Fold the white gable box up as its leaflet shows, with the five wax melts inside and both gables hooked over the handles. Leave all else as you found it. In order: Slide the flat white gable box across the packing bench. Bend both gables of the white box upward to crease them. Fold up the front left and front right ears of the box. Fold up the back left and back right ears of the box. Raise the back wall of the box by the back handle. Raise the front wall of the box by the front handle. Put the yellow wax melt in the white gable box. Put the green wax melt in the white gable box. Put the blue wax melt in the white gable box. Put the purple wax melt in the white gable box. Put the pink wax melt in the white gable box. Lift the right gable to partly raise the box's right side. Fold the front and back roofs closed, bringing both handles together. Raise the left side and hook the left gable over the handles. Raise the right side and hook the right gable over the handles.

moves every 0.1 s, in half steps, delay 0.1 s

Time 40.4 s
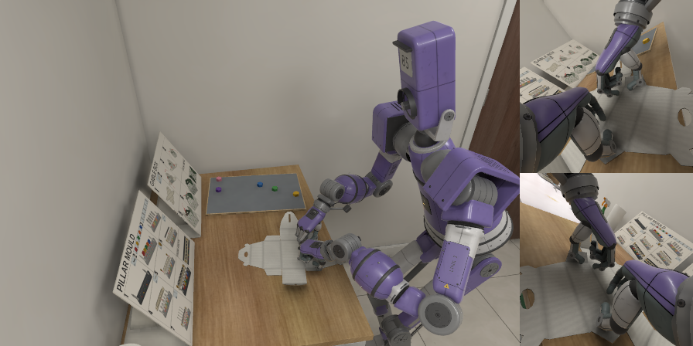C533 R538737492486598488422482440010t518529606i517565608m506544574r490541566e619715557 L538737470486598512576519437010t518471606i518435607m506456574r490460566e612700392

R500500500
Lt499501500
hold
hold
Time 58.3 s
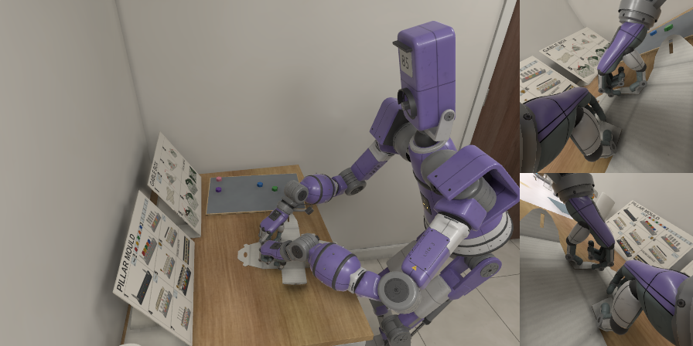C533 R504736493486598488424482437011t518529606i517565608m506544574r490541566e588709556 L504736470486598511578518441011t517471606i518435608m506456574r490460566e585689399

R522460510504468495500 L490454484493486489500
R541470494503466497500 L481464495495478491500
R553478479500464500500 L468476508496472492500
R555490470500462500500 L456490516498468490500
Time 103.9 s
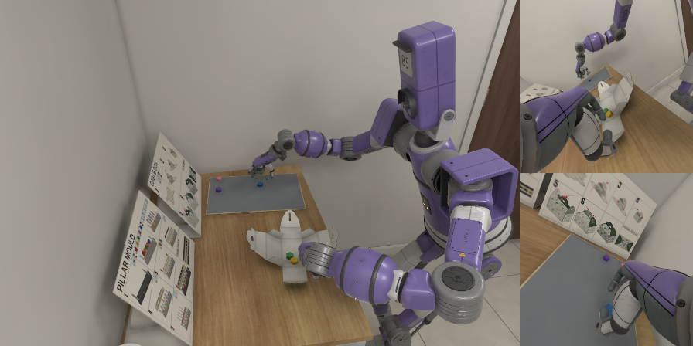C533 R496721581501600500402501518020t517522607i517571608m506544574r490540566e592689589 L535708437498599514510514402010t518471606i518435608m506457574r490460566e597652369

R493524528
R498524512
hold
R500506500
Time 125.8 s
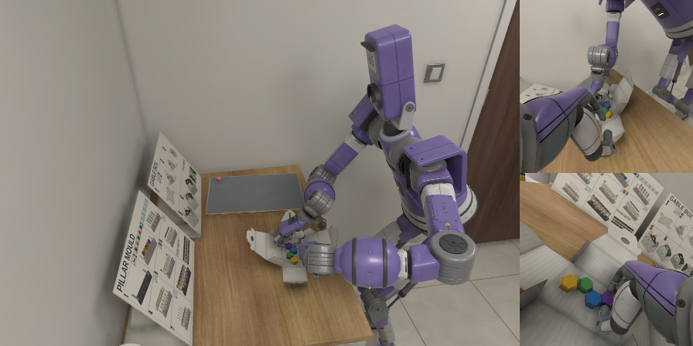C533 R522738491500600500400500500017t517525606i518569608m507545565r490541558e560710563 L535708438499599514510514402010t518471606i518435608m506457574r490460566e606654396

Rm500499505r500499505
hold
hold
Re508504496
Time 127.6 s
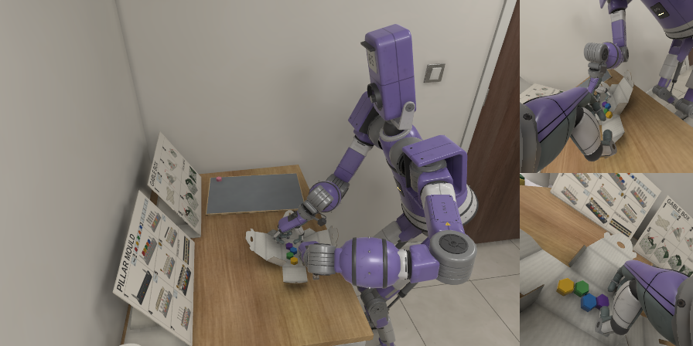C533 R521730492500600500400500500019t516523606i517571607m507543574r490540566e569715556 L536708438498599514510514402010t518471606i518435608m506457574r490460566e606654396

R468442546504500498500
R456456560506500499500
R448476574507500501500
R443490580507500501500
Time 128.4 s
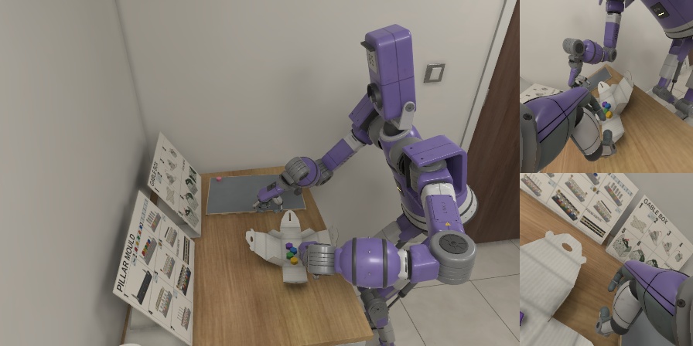C533 R502718519500600508400500500019t517523606i517571607m507543574r490540566e557708573 L535708438499599514510514402010t518471606i518435608m506457574r490460566e606654396

R439500587507500501500
R441502586
R441502589504500501500
R441502589504500501500
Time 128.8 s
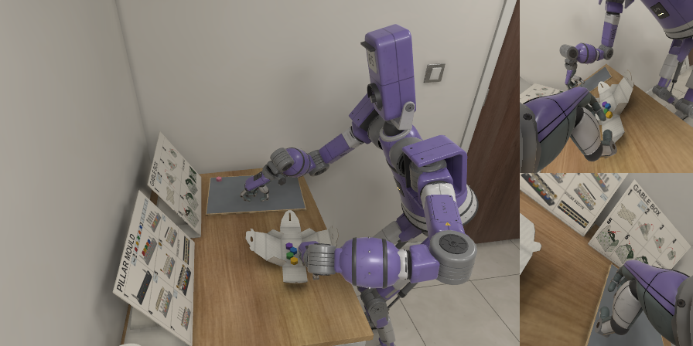C533 R489718538500599511400500500019t517523606i517571607m507543574r490540566e556704585 L535708438498599514510514402010t518471606i518435608m506457574r490460566e606654396

R441502586504500501500
R441502586504500501500
R442504587504500501500
R443504585504500501500
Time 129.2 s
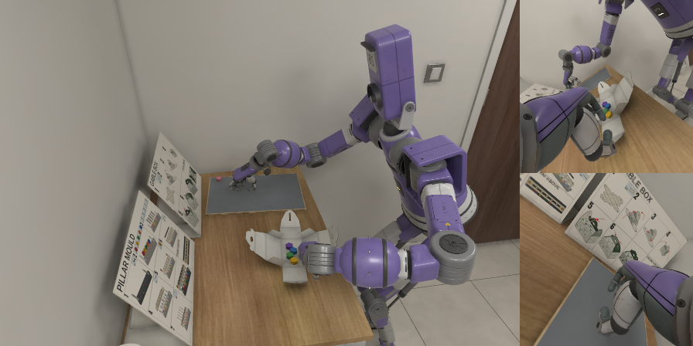C533 R475719559500599515400500500019t517523606i517571607m507543574r490540566e554698596 L535708438498599514510514402010t518471606i518435608m506457574r490460566e606654396

R441502589506500502500
R441504586504500501500
R441502586504500501500
R443502585504500501500
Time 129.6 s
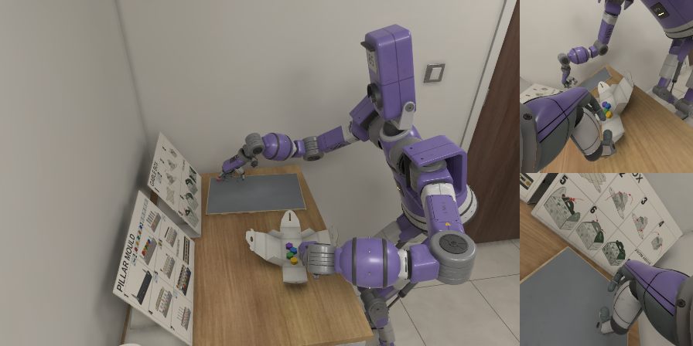C533 R462720578501598518400501500019t517523606i517571607m507543574r490540566e551692599 L535708438498599514510514402010t518471606i518435608m506457574r490460566e606654396

R443506585504500501500
R446510580504500501500
R455516564504500501500
R468520546503500503500
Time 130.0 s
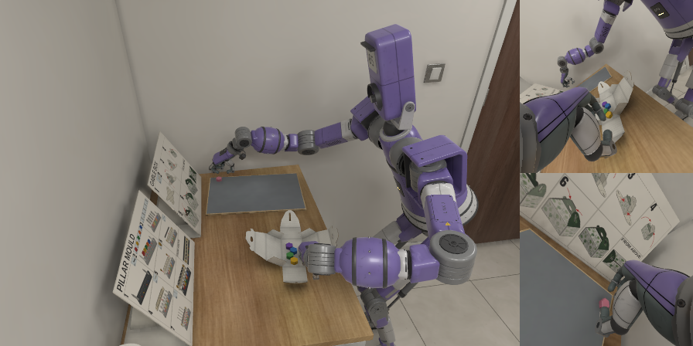C533 R450721596501598521400501500019t517523606i517571607m507543574r490540566e546685599 L535708438498599514510514402010t518471606i518435608m506457574r490460566e606654396

R480524528503500503500
R490524512
R497518503
hold
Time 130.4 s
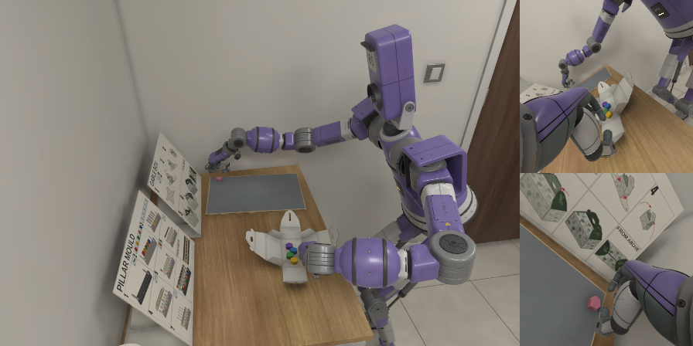C533 R446726602500597522400500500019t517523606i517571607m507543574r490540566e544683597 L535708438499599514510514402010t518471606i518435608m506457574r490460566e606654396

R500502500
hold
hold
R500516500
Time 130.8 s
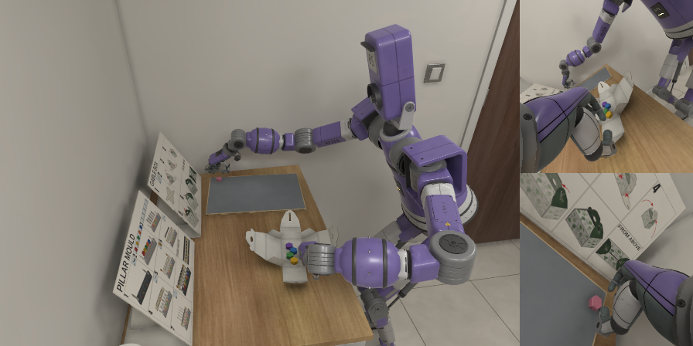C533 R446727602500597522400500500019t517523606i517571607m507543574r490540566e545684597 L535708438499599514510514402010t518471606i518435608m506457574r490460566e606654396

R500538500
R500546500
R500536500
R500522500
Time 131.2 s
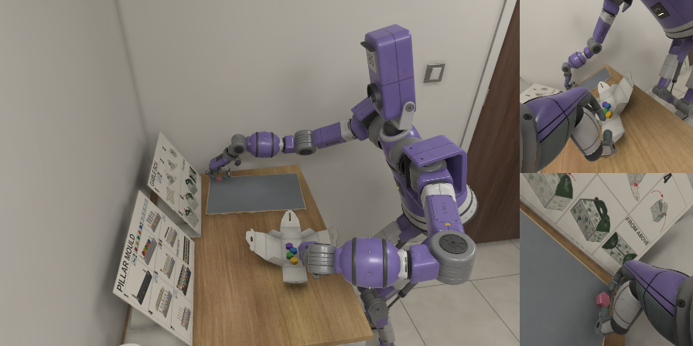C533 R446734602500597522400500500019t517523606i517571607m507543574r490540566e545685596 L535708438499599514510514402010t518471606i518435608m506457574r490460566e606654396

hold
hold
Rt500501500i500499500
Rt501505500i501495500
hold
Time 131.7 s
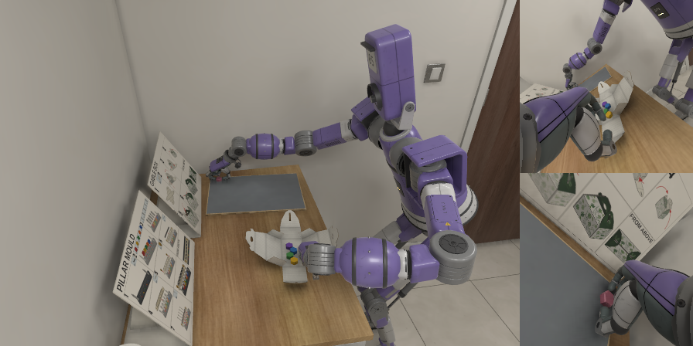C533 R446736602500597522400500500019t517523606i517570607m507543574r490540566e545685595 L535708438499599514510514402010t518471606i518435608m506457574r490460566e606654396

Ri501495500
Rt500502500i500495500
hold
Rt500499499i500499499
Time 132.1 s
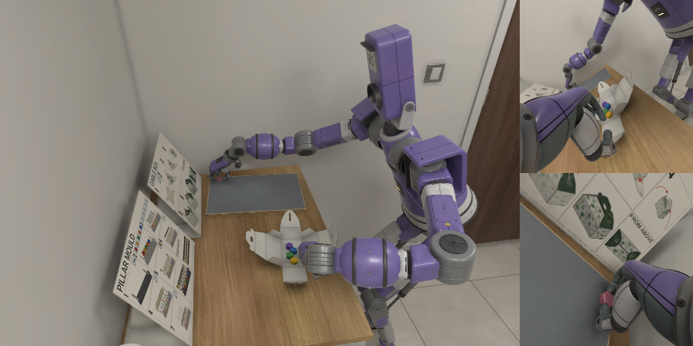C533 R446736602500597522400500500012t517527607i518565608m507543574r490540566e545685595 L535708438499599514510514402010t518471606i518435608m506457574r490460566e606654396

Rt500502498i501498498m500500498r500500498
Rt500504498i501496498m500500497r500500497
Rm500500497
Rt501505499i501494498m500500497r500500497
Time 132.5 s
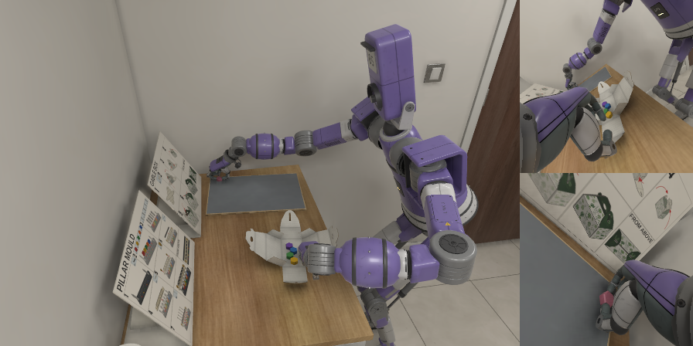C533 R446736602500597522400500500011t517528606i518564607m507543572r490540564e545685595 L535708438499599514510514402010t518471606i518435608m506457574r490460566e606654396

R503484497i501493498m500500497r500500497
R505462494t500505498m500500497
R514452483m500500497r500500497
R524454468
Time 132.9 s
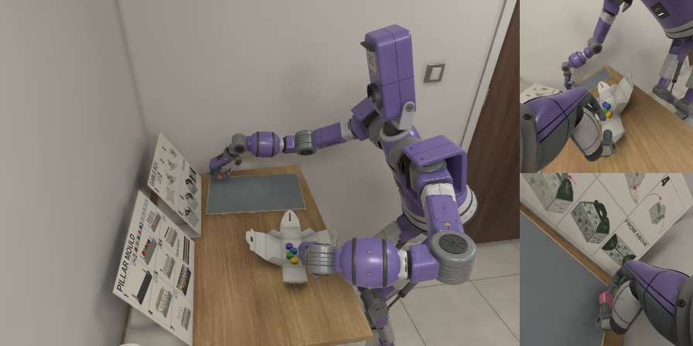C533 R447730601499597523400500500011t518528606i518564608m507543568r490540560e545685596 L535708438499599514510514402010t518471606i518435608m506457574r490460566e606654396

R537466448m500500497r500501497
R551476431
R560486420
R562490414i501492497m500501498r500501499
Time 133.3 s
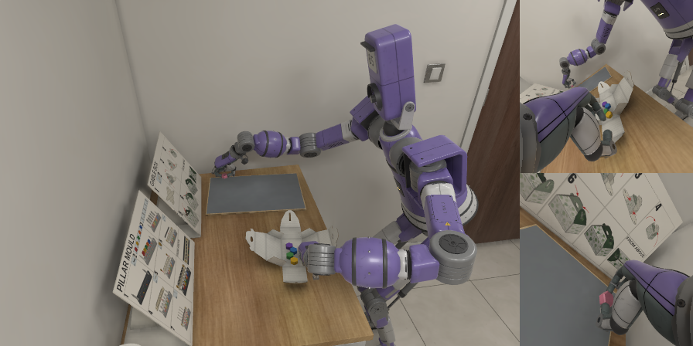C533 R456724589499597523400499500010t518529606i518564608m507543565r490541557e550690599 L535708438499599514510514402010t518471606i518435608m506457574r490460566e606654396

R563494412
R566494409
R565492411m500501499r500501499e511522483
R565492411
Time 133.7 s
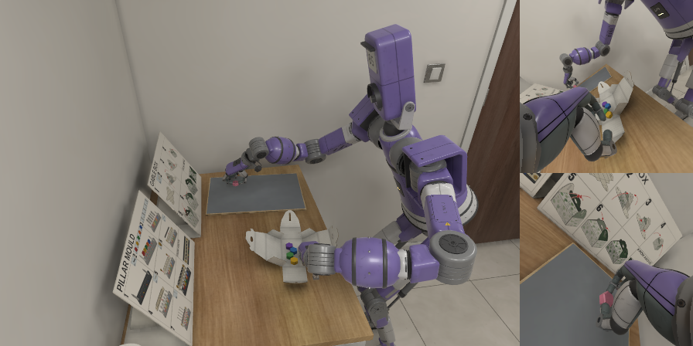C533 R470722570499597523400499500011t518529606i518564608m507544563r490542556e555697598 L535708438499599514510514402010t518471606i518435608m506457574r490460566e606654396

R563494412
R565494411
R565492411
R566492409
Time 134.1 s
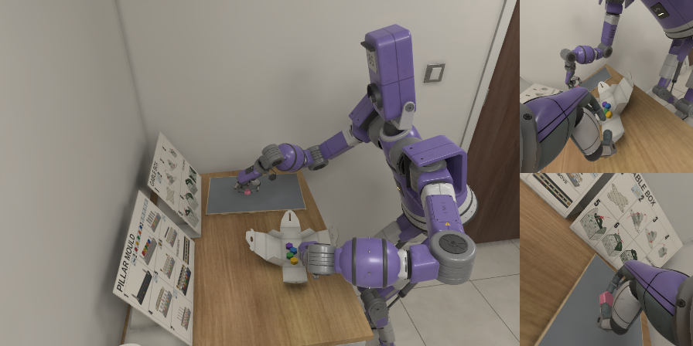C533 R484720551499597523400499500011t518529606i518564608m507545563r490543556e556702592 L535708438499599514510514402010t518471606i518435608m506457574r490460566e606654396

R565494411
R565496414e497512446
R565496414e499510445
R563498412e505512434
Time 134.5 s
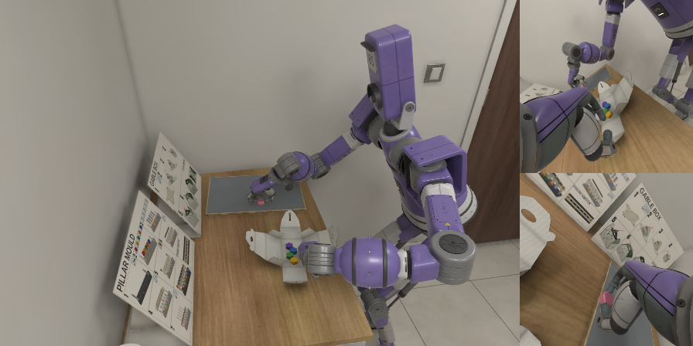C533 R498719533499597523400499500011t518529606i518564608m507545563r490543556e557706581 L535708438499599514510514402010t518471606i518435608m506457574r490460566e606654396

R554498420e550544391
R543500444e568550388
R538504456e557532415
R534502458e540516438
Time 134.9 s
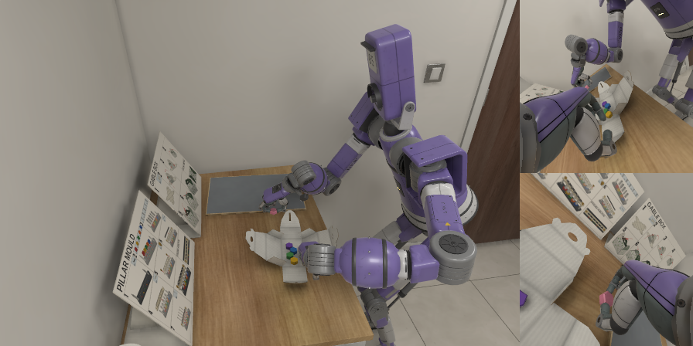C533 R509718517500597522400500500011t518529606i518564608m507545563r490543556e565713561 L536708438499599514510514402010t518471606i518435608m506457574r490460566e606654396

R541504446e542510436
R553508432e549508434
R554518430e540504450
R545528441e523502475
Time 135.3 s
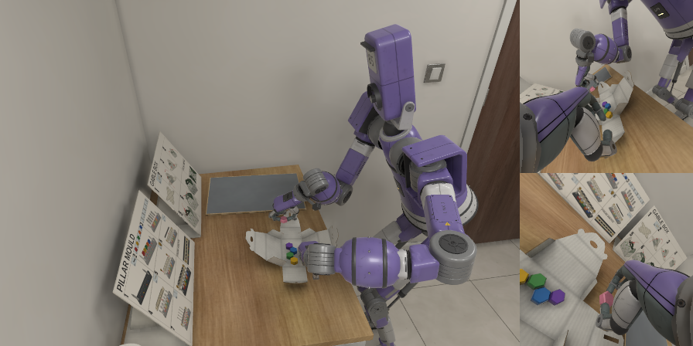C533 R519719505500597522400500500011t518529606i518564608m507545563r490543556e574716547 L535708438499599514510514402010t518471606i518435608m506457574r490460566e606654396

R530536463e507502498
R518536478498500499500e498504512
R509526489e496502512
hold
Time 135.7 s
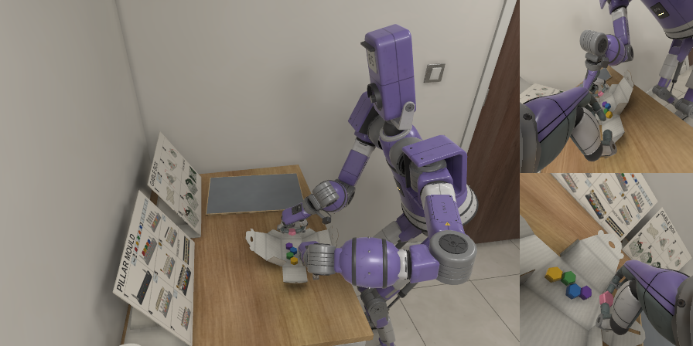C533 R525727497500597523400500500011t518529606i518564608m507545563r490543556e577717545 L535708438499599514510514402010t518471606i518435608m506457574r490460566e606654396

hold
hold
R500526500e492502519
R500552500e485502534
R500550500e482500535
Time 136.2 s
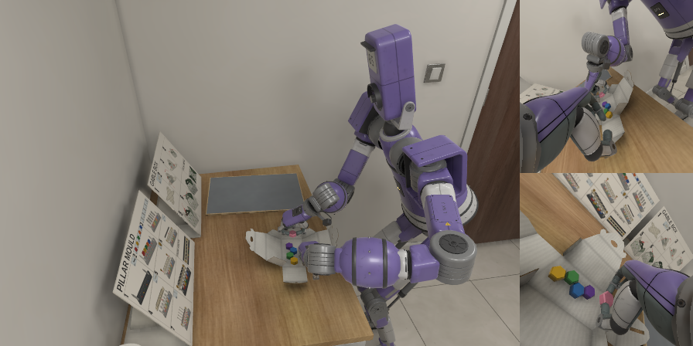C533 R525729497500597522400500500011t518529606i518564608m507545563r490543556e576717548 L536708438498599514510514402010t518471606i518435608m506457574r490460566e606654396

R500536500t500503499i501494497e483498525
R500518500t500501500i500498499e490498512
Rt500499500i500501500
Rt500498500
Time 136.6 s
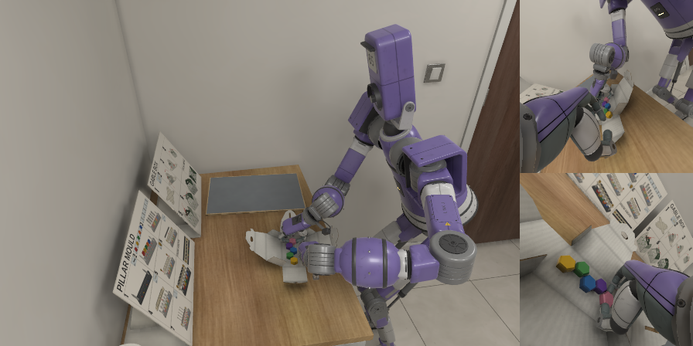C533 R525737497500597523400500500012t518528607i518564608m507545563r490543556e573717553 L535708438499599514510514402010t518471606i518435608m506457574r490460566e606654396

Rt500498500i500502500
Rt500497500i500503500
Rt500497500i500503500
Rt499499500i499503500m500499503r500499503
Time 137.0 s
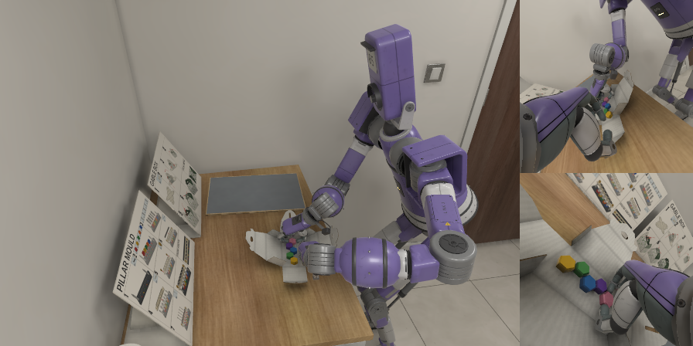C533 R525737497500597522400500500016t518525607i517568608m507545563r490543556e573717553 L535708438499599514510514402010t518471606i518435608m506457574r490460566e606654396

Rm500498507r500499505
Ri500500499m500498507r500499505
Rm500499507r500499506
Rm500500505r500499505
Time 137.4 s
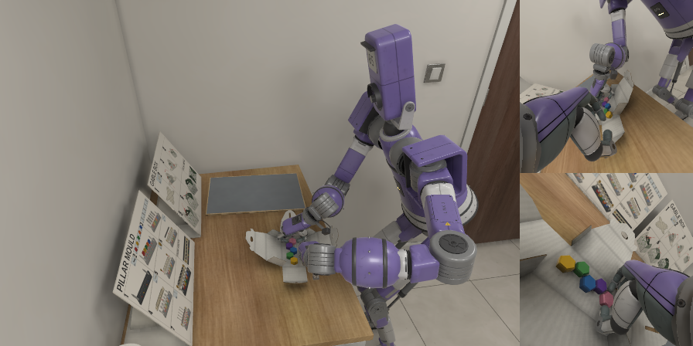C533 R525737497500597522400500500016t517525607i517569608m507543570r490542561e573717553 L535708438499599514510514402010t518471606i518435608m506457574r490460566e606654396

Rr500499504
R500498500 L500498500
R500488500e534500481 L500488500e503514503
R498470499r500500501e568492460 L497472500e505524507
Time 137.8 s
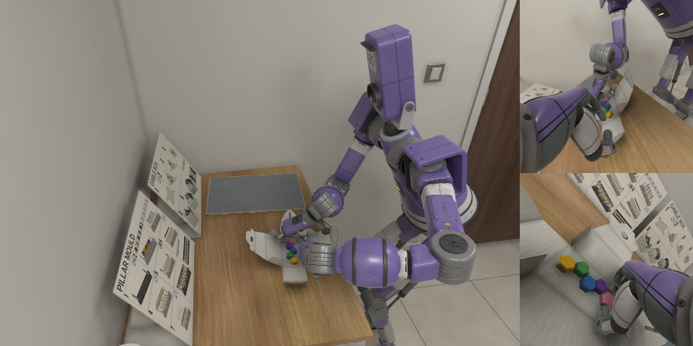C533 R525737497500597522400500500016t517525607i517569608m507543574r490540565e573717553 L535708438499599514510514402010t518471606i518435608m506457574r490460566e606654396

R500462500e580478452 L498464499499500502500e504524511
R500468500m500500501e579474451 L500466500e503528515
R502486501e572480453 L500482500500500500500e499540517
R503498503e553492463 L501496498501500498500e497542516
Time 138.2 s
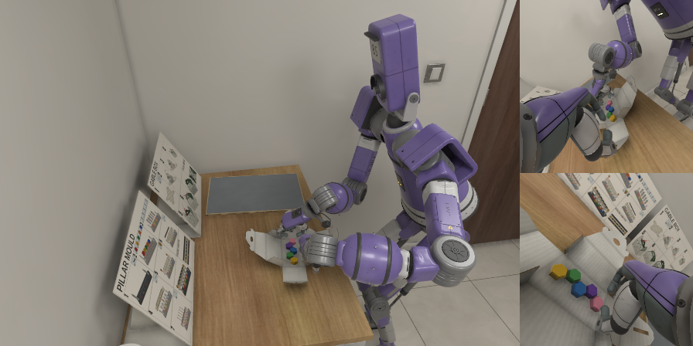C533 R525730497500598522400500500016t517525607i517569608m507543574r490540566e588713543 L535701438498599514510514402010t518471606i518435608m506457574r490460566e607659398

Re525498482
R500500500
L499498502
hold
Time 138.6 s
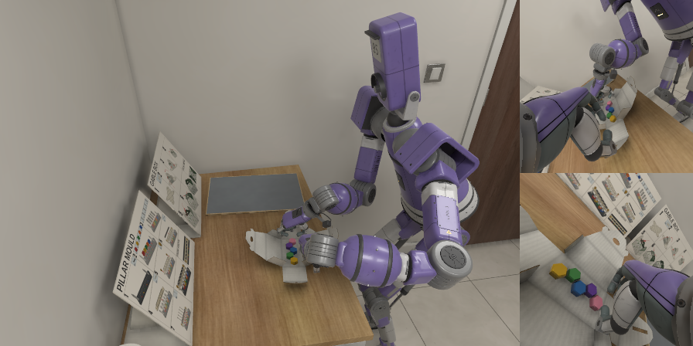C533 R525730497500598522400500500016t517525607i517569608m507543575r490540566e595712539 L536701438499599514510514402010t518471606i518435608m506457574r490460566e607665400

R500494500t500498499i500502500
R500484500e486498501
R500482500t500498500e485498503
Re492498501
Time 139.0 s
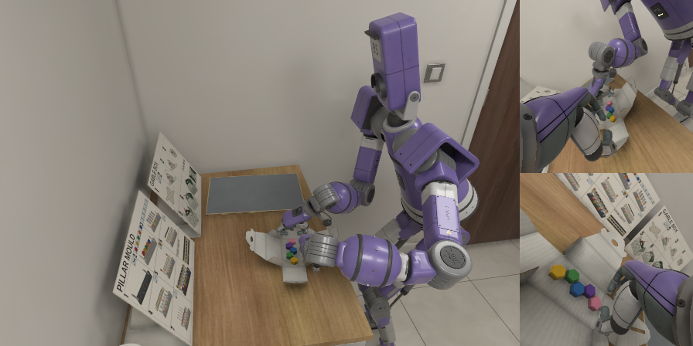C533 R525728497500598522400500500019t517523606i517571608m507543575r490540566e594712539 L535701438499599514510514402010t518471606i518435608m506457574r490460566e607665400

hold
hold
R499500502 L499500502
R498500506 L498500506 B499503500
R497500510 L497500510 B499505500
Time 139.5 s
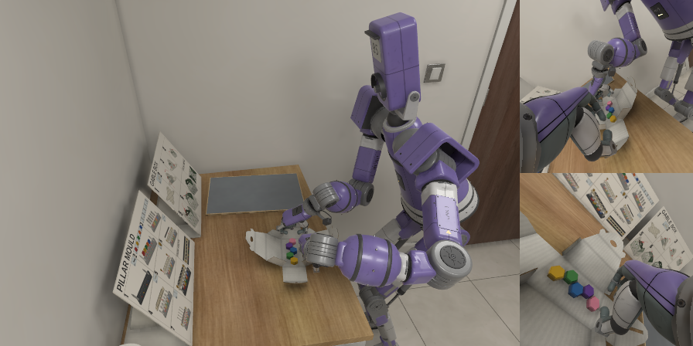C533 R525727497500598522400500500019t517523607i517571608m507543575r490540566e593712539 L535701438499599514510514402010t518471606i518435608m506457574r490460566e607665400

R494500513 L494500513 B498508500
R492500519 L492500519 B498510500
R491498524 L491500524 B497512500
R490500525 L490500525 B497514500
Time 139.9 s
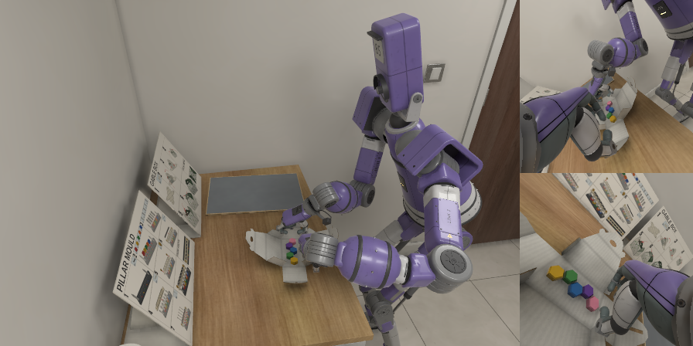C533 R525727498500598522400500500019t517523607i517571608m507543575r490540566e594712538 L535701438499599514510514402010t518471606i518435608m506457574r490460566e606666398

R490500525 L490498525 B497514500
R490500528 L489500527 B496514500
R490500528 L489500530 B496514500
R490500528 L490500528 B497514499
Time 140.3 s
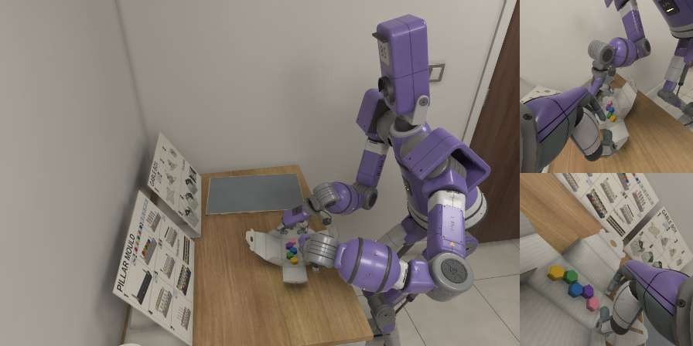C533 R525727498500598522400500500019t517523607i517571608m507543575r490540566e596713536 L535701438499599514510514402010t518471606i518435608m506457574r490460566e606668393

R491500524 L491500521 B498512499
R492500519 L490500518 B498510500
R493500515 L493500518 B498508500
R496500512 L497500513 B498506500
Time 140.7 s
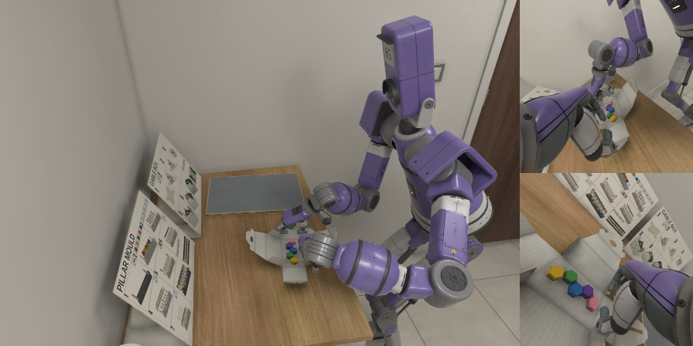C533 R525727497500598522400500500019t517523607i517571608m507543575r490540566e598714534 L535701438499599514510514402010t518471606i518435608m506457574r490460566e604670390

hold
hold
hold
hold
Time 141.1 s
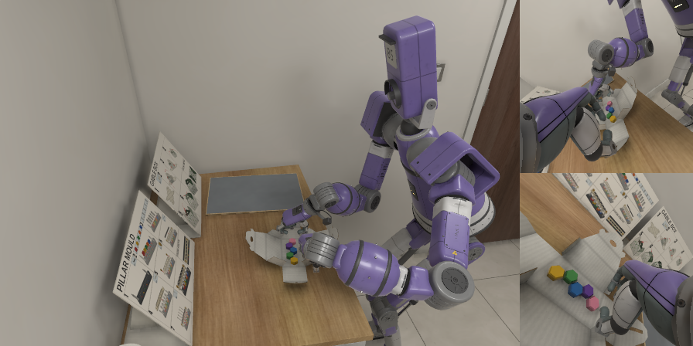C533 R525727498500598522400500500019t517523607i517571608m507543575r490540566e598714533 L535701438499599514510514402010t518471606i518435608m506457574r490460566e604670389

hold
R501490511495486496500t500503500i500497500e489504527
R500480526491472495500t500502499i500498499m500500499r500500499e477506556
R499474533489466494500t500505499i500496499m500500497r500500498e469504570
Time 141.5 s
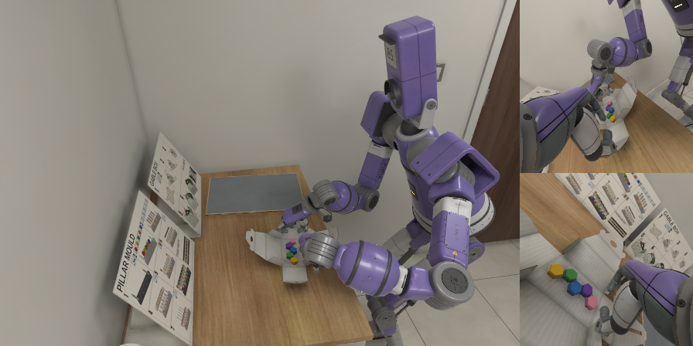C533 R525726499500598520400501493017t517524607i517569608m507543575r490540566e597715535 L535701438499599514510515402010t518471606i518435608m506457574r490460566e604670389

R500474531488466493500t500499500i499500500m500501500r500499500e469500570
R503476528488466493500t500501500i500498500m499500500r499500500e469496567
R502474530488466493500t500500501i500500501m500500502r500500501e469492567
R500474531488466493500t500501500i500499500e469488570
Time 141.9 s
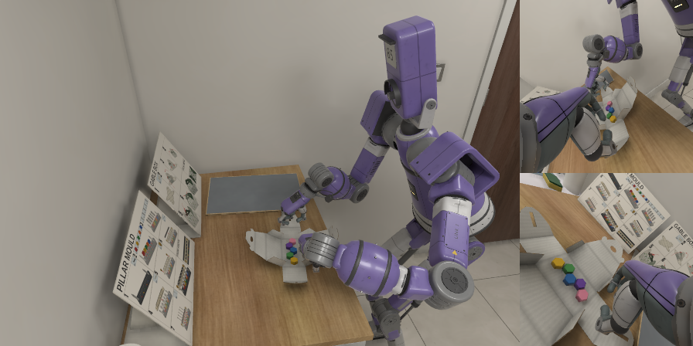C533 R526721505500599512406504467015t517526606i517568607m506544574r490540565e591715550 L535701438499599514510515402010t518471606i518435608m506457574r490460566e604670389

R500476528488466493500e471484567
R501480527491466492500e480484553
R501482527494466495500
R502490523497466495500
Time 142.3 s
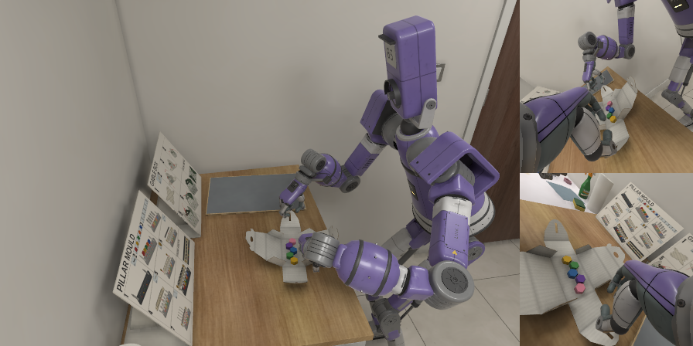C533 R526715511503600505417505444014t517526606i517567607m507543575r490540566e585712564 L535701438498599514510515402010t518471606i518435608m506457574r490460566e604670389

R501496521501466496500 L499502507
R501500521503464497500 L497512539500502500500
R501500521503464497500 L493524572500504500500
R501502521503466497500 L493528587500506500500
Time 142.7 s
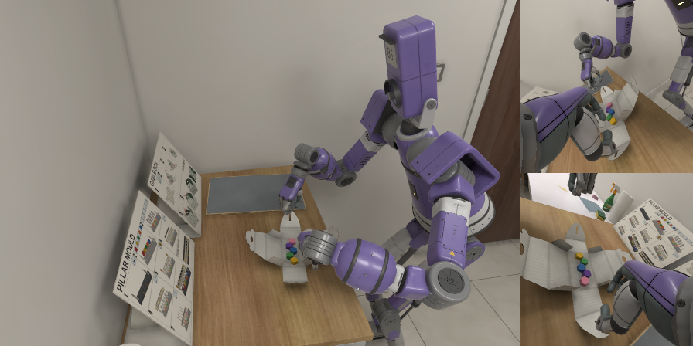C533 R526715516504600506435508424014t517526606i517567607m507543575r490540566e583709571 L535703444499599514509514401010t518471606i518435608m506457574r490460566e603671390

R502502523503466500500 L492528589500506500500
R504502521504464498500 L492530589500506500500
R502500520503464497500e482478532 L493528587499504502500
R501500521503464497500e479472542 L494528590499504502500
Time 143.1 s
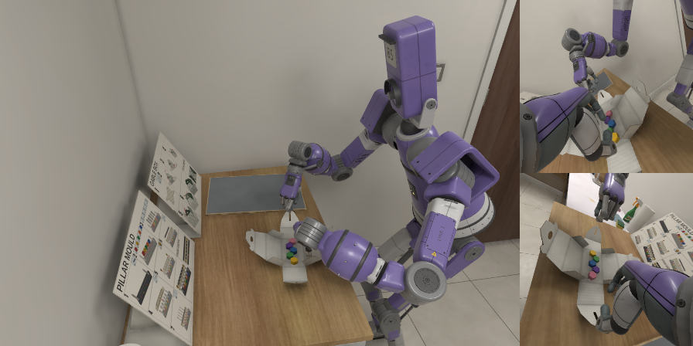C533 R527715521503599510458510410014t517526606i517567607m507543575r490540566e580706577 L533709463500599514505514401010t518471606i518435608m506457574r490460566e595678397

R502500523504464498500e482474535 L492528589500504500500
R501502521504466498500e485480524 L493532585500506500500
R500508518501468498500e489478527 L494536575502504501500
R502520517501476498500e495480532 L496552553502504501500
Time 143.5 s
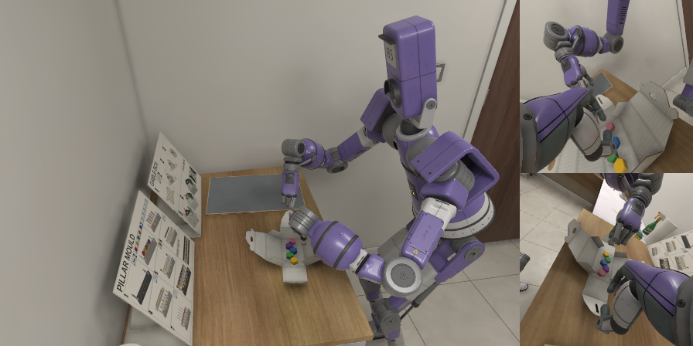C533 R527715526502599513483513402014t517526606i517567607m507543575r490540566e576701584 L532716482500599513501513401010t518471606i518435608m506457574r490460566e587684407

R503528515501484498500e504488524 L499564530
R502528510 L501570511
R501524506500498500500 L500568503
R500516503 L500558500
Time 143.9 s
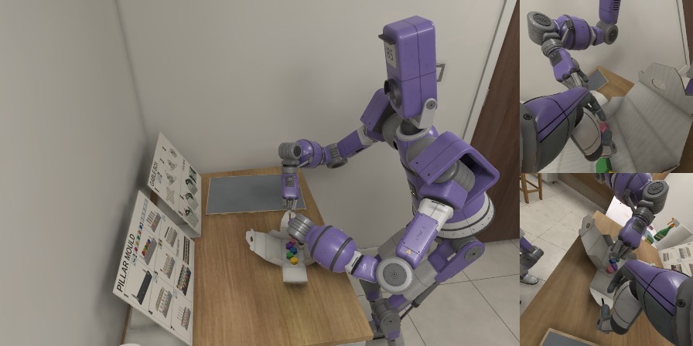C533 R527721528501599514493514401014t517526606i517567607m507543575r490540566e576698589 L531730488500599514500514401010t518471606i518435608m506457574r490460566e587690414

L500544500
L501528498
L500518500
L500508500
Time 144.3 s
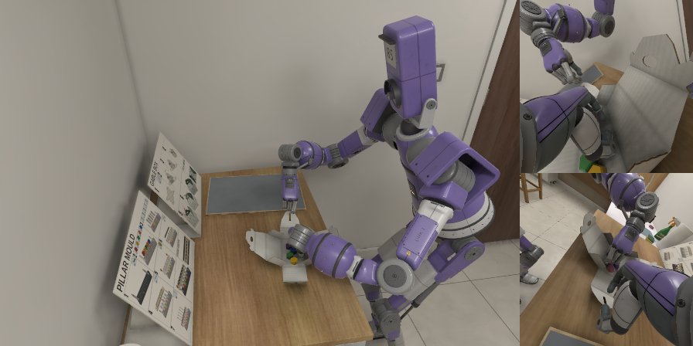C533 R527722529501599514493514401014t517526606i517567607m507543575r490540566e578699589 L531738488500599514500514401010t518471606i518435608m506457574r490460566e589693416

hold
L500506500t499501501
Lt499501502
R498504499
R498520499
